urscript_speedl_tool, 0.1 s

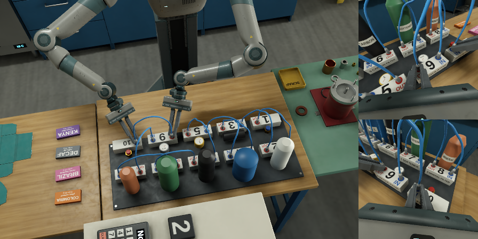R -275 1458 830, 44 63 -64, -82 0 -57, 12. L -104 1457 859, -20 63 -75, -96 0 26, 12. Base. Camera 2326, -4 84 54, 100 5 0

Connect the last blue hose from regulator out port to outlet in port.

speedl(in_tool([0.003, -0.004, 0.001, -0.02, -0.02, -0.02]), a=5) # right
rq_move(199) # right
speedl(in_tool([0.000, -0.004, -0.002, 0.00, 0.00, 0.00]), a=5) # left
rq_move(199) # left
set_base([0.000, 0.000, 0.00])
